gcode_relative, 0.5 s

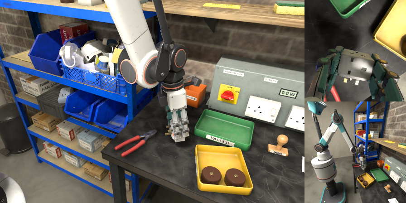R 574 -186 36, 11 -13 -99, -76 -65 0, 55. Camera 28 -362 493, 75 38 -54, 46 -89 2

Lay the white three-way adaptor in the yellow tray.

G91 G1 X-0.4 Y-10.0 Z0.8 A-0.3 B-0.3 C4.5 S42.9
